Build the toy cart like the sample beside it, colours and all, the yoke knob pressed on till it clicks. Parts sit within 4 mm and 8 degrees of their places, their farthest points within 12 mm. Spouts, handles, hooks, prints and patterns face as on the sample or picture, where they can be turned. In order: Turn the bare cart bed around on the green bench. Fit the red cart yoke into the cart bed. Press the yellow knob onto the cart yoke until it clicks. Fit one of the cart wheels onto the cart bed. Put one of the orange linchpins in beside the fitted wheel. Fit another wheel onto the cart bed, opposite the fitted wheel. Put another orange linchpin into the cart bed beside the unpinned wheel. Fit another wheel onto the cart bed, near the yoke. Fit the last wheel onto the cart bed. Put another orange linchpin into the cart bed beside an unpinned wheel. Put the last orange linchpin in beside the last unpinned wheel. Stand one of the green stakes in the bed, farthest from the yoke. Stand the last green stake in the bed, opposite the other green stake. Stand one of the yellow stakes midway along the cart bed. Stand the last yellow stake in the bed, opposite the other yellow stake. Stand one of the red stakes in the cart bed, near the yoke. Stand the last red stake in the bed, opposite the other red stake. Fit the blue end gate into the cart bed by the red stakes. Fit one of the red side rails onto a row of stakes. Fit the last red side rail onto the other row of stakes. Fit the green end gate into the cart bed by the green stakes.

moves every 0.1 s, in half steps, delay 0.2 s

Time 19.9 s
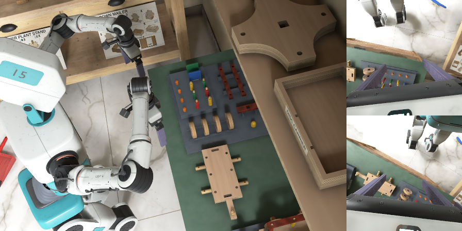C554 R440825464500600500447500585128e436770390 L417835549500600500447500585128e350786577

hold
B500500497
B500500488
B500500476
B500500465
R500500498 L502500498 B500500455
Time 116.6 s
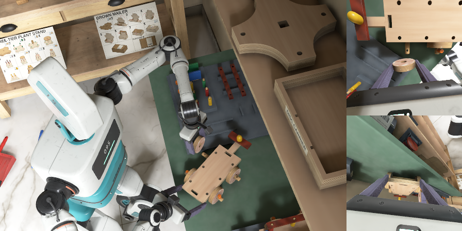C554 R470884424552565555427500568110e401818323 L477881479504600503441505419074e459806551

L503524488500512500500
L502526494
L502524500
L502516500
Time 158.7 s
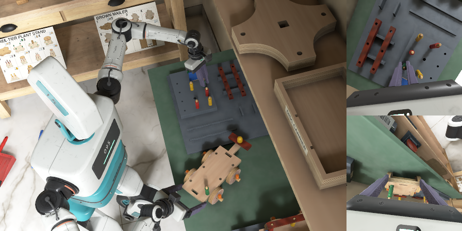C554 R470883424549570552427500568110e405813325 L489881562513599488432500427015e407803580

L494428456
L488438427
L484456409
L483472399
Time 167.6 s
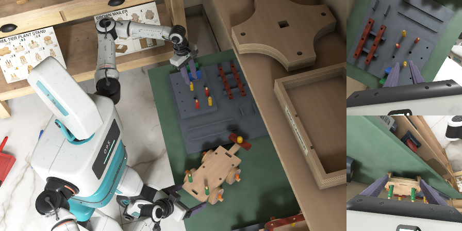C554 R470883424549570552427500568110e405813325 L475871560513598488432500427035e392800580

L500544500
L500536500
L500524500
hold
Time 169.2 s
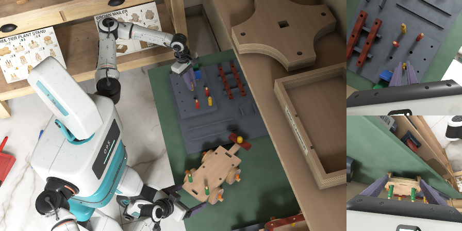C554 R470883424549570552427500568110e405813325 L475882560513598488432500427015e394800580

L500444494
L503432482
L508432454
L514440427
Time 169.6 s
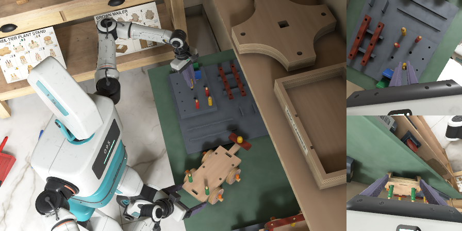C554 R470883424549570552427500568110e405813325 L475875559513598488432500427015e392800580

L518458409500500502500
L521474399
L521488395
L521498395
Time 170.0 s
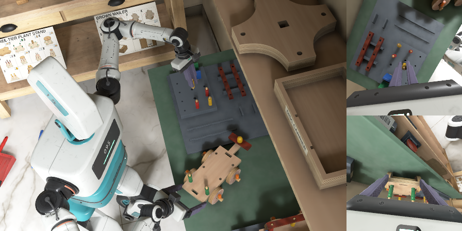C554 R470883424549570552427500568110e405813325 L478862545513599489432500427015e400801581

L521502393
L521504393
L521504395
L521504395e598522457
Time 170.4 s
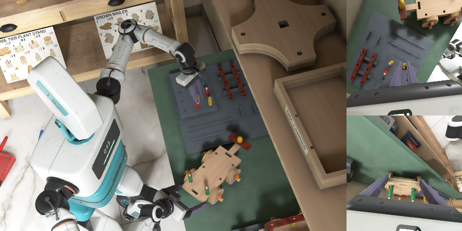C554 R470883424549570552427500568110e405813325 L482860521512599489432500427015e419805578

L521504393
L521504393
L521506395
L521504395
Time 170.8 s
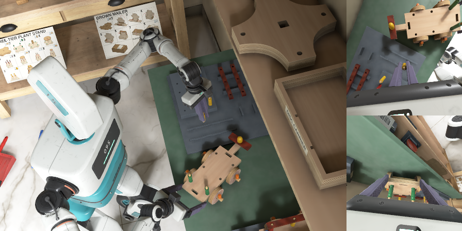C554 R470883424549570552427500568110e405813325 L487861497512599489432500427015e441810568

L521504393
L521504393
L521504393e554500413
L521506395
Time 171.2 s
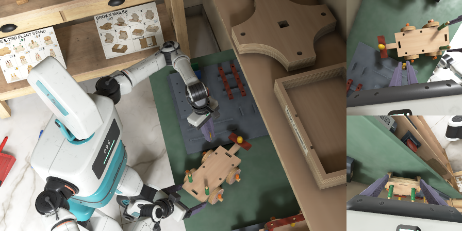C554 R470883424549570552427500568110e405813325 L492862473512599489432500427015e460815549

L521508397
L519510403
L514512425
L511516448
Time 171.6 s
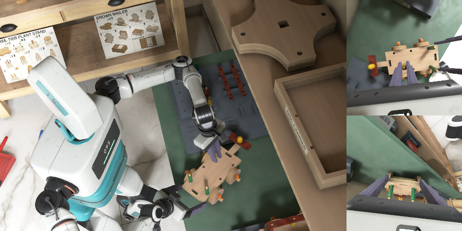C554 R470883424549570552427500568110e405813325 L497864450512599489432500427015e471815528

L505518474
L502520494
L500516500
L500510500498500500500
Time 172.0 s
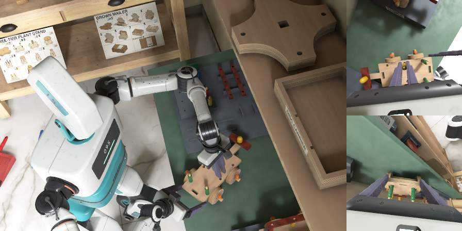C554 R470883424549570552427500568110e405813325 L499867437512599489432500427015e474816516

hold
hold
hold
hold
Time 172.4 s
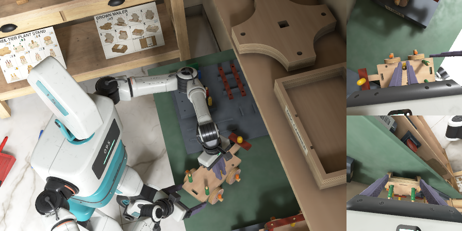C554 R470883424549570552427500568110e405813325 L499870437512598488432499427015e473817517

hold
L500502502
L500508502
L498512500
L498510500
L500510500
L500512500
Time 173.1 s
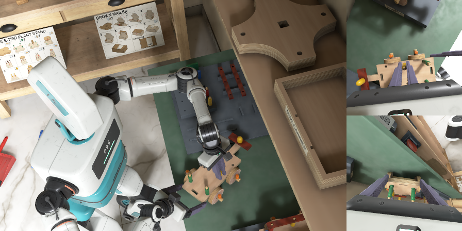C554 R470883424549570552427500568110e405813325 L499871437512598488432499427015e473818518

L500514500
L500516500
L500518500
L500518500
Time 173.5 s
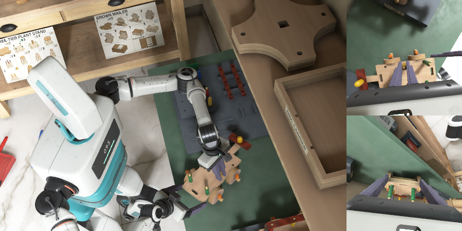C554 R470883424549570552427500568110e405813325 L499872437513598487432499427015e473819518

L498516500
hold
hold
L500506500500502500511
L500500502
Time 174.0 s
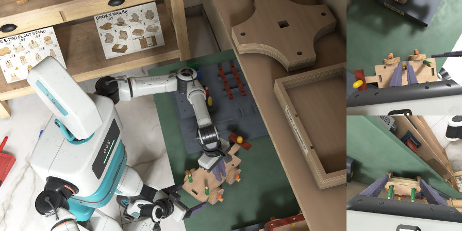C554 R470883424549570552427500568110e405813325 L499874437513598488432500427015e473820518

L500498502
L500496500
L500480500
L498462500500500500509
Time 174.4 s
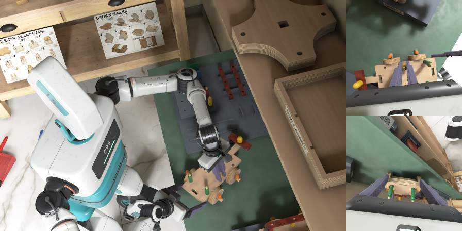C554 R470883424549570552427500568110e405813325 L499874437512598487431499427015e473820518

L498450500
L500448506
L501458528
L499470556
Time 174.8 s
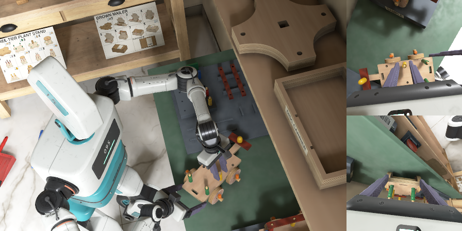C554 R470883424549570552427500568110e405813325 L499867437513598487431499427035e473816517

L496484582
L495494600
L495500608502500502500
L495504610
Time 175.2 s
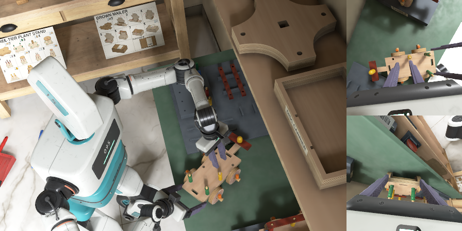C554 R470883424549570552427500568110e405813325 L499859449513598487431500427035e471813528

L497506610
L495510608
L495508608
L495508608
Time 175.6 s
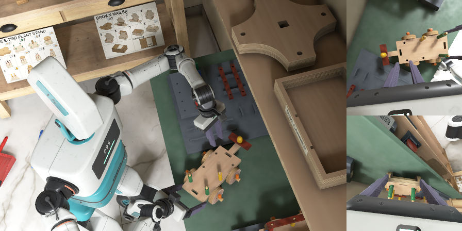C554 R470883424549570552427500568110e405813325 L498860474512598488431499427035e460814548

L497508608
L497510608
L497508608
L495508608502498500500
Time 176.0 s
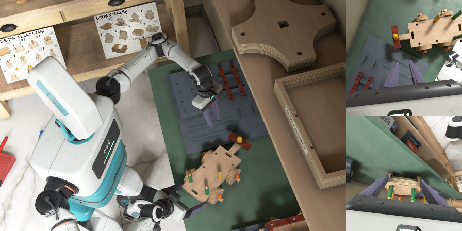C554 R470883424549570552427500568110e405813325 L496862498512598488431499427035e444812565

L495512606
L495514600
L496516582
L497518560
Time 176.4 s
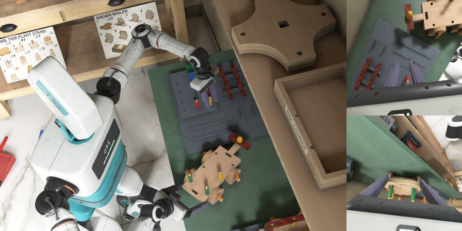C554 R470883424549570552427500568110e405813325 L495864522512599488432500427035e428808575

L500520534
L499520512
L500514502
L500506498500500498500
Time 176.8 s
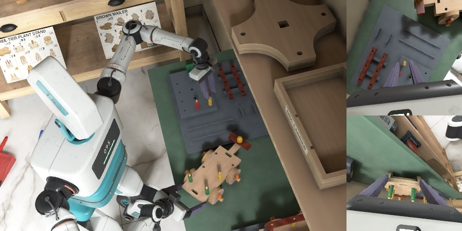C554 R470883424549570552427500568110e405813325 L495868536512599488432500427035e420805578

L500502498
L500502500
hold
hold
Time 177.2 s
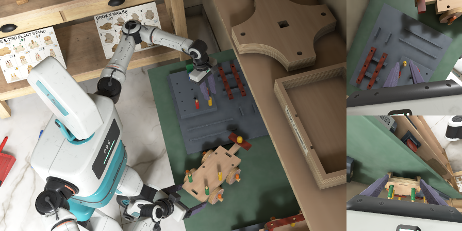C554 R470883424549570552427500568110e405813325 L495870536513598488432500427035e419805578

hold
L500516500
L500532500
L500544500
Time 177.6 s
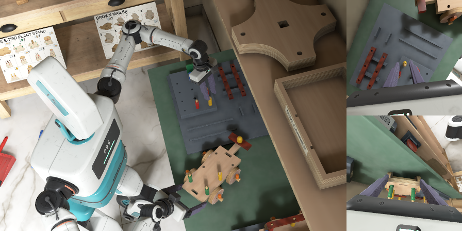C554 R470883424549570552427500568110e405813325 L495871536513598488432500427035e419805578

L500546500
L500538500
L500524500500500500500
hold
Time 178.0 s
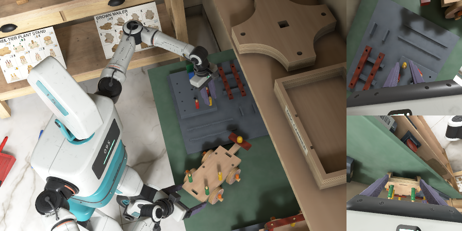C554 R470883424549570552427500568110e405813325 L495880536513599488432500427035e420805578

L500502500
L500500500500500500472
hold
hold
hold
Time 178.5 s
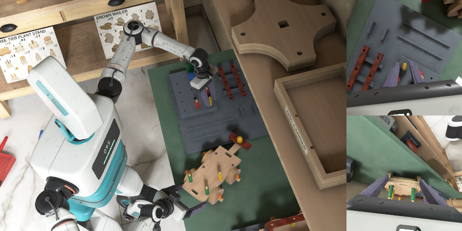C554 R470883424549570552427500568110e405813325 L495883536512599488432500427035e420805578

hold
hold
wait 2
L500484500
L500468498
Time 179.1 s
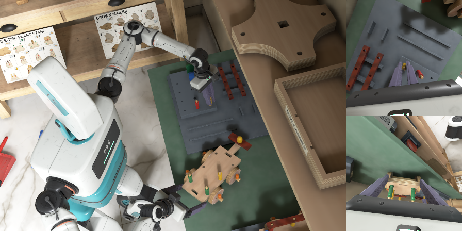C554 R470883424549570552427500568110e405813325 L495883536512599488432500427015e420805578

L498466490
L497472478
L494476454
L491478429
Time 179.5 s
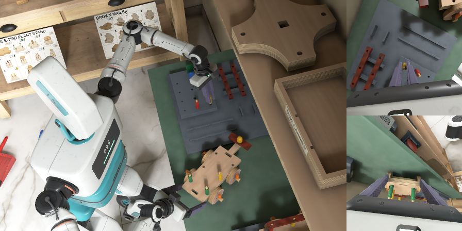C554 R470883424549570552427500568110e405813325 L494876534513599488432500427015e420805578

L488482411
L487484401
L485486399
L485486397e566516467
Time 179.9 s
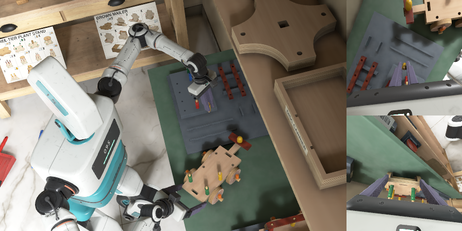C554 R470883424549570552427500568110e405813325 L492872518513599489432500427015e426808576

L485486397e570512457
L487486397
L485490397
L485488397498500502500
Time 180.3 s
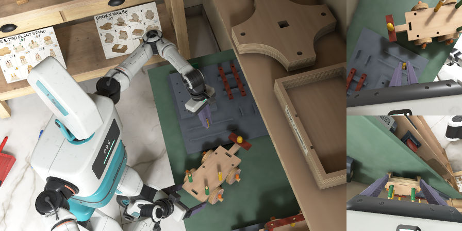C554 R470883424549570552427500568110e405813325 L489869495513599489432500427015e441812568

L485488397
L487490399
L487494403
L486496409e546500424
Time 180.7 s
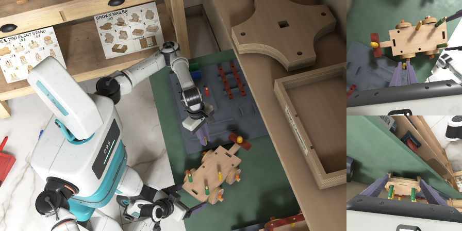C554 R470883424549570552427500568110e405813325 L486866472512599488432499427015e457815553

L489502429e531500441
L492508452e518504463
L497516476
L500518494
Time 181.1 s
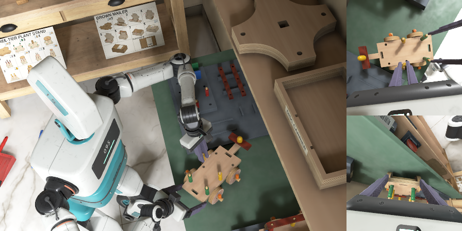C554 R470883424549570552427500568110e405813325 L483866454512599488432499427015e468816536

L500514502
L500508502
L500504500
hold
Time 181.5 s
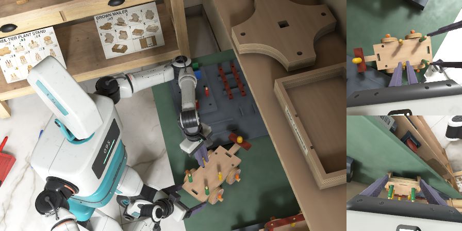C554 R470883424549570552427500568110e405813325 L483869452512599488432499427015e468818533

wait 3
L500502500
L500506500
L500510500
L500512500
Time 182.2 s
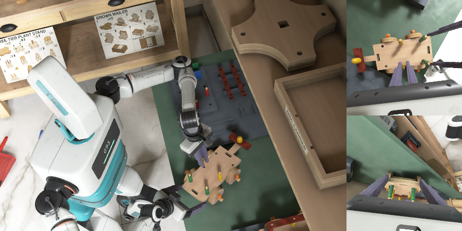C554 R470883424549570552427500568110e405813325 L483870452512599488432499427015e468818534

L500512500
L500512500500500498500
L500512500
L500514500
